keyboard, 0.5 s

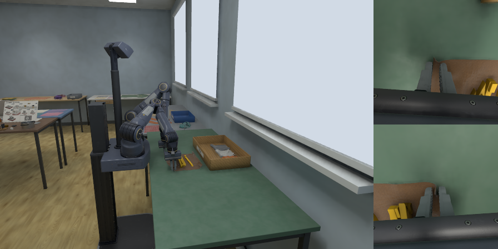R -89 675 1420, 5 100 1, -98 5 -20, 11. L -158 675 1660, 5 100 2, 98 -5 20, 12. Base. Camera 688, 0 25 97, 100 0 0

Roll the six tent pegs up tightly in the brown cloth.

R> d6 w1 x8 L> d4 w1 x7
